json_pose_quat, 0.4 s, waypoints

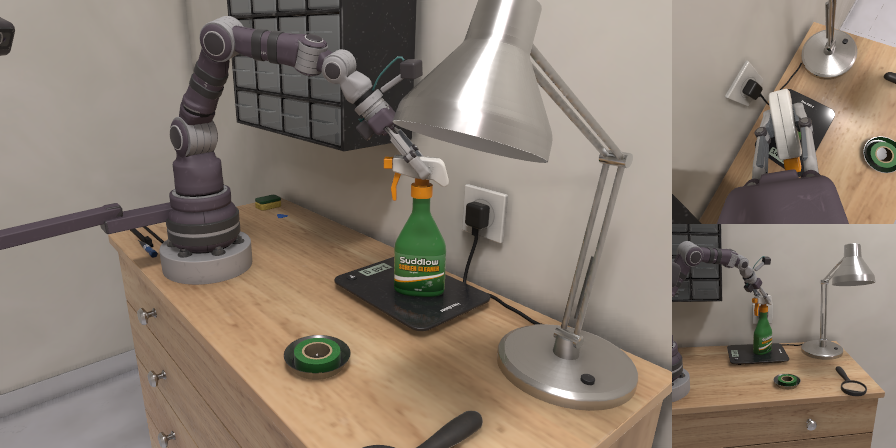R 348 213 950, 49 44 -75, 66 -75 0, 24. Camera 897 -348 1142, -76 55 -34, 59 80 -2
{"arm": {"position": [0.348, 0.213, 0.950], "rotation": [0.126, -0.876, -0.331, -0.327], "gripper": 0.024}}

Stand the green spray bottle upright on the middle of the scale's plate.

{"arm": {"position": [0.348, 0.213, 0.949], "rotation": [0.127, -0.876, -0.331, -0.327], "gripper": 0.044}}
